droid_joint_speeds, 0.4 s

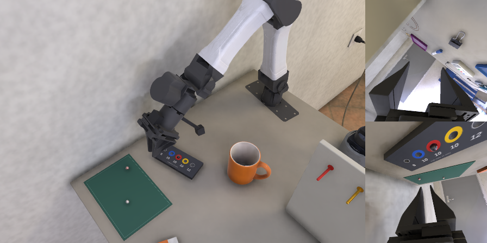R joints 2 11 118 2 90 0, 513 -287 60, 75 2 -66, -3 100 0, 19. L joints -27 -60 155 29 59 12, 277 302 120, 87 -14 -47, -11 88 -46, 75. Camera 694 184 757, -33 -56 -76, -85 53 -2

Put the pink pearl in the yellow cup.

[-0.13, 0.64, -0.75, 0.16, -0.02, -0.01, 0.75, 0.00, 0.00, 0.00, 0.00, 0.00, 0.00, 0.00]
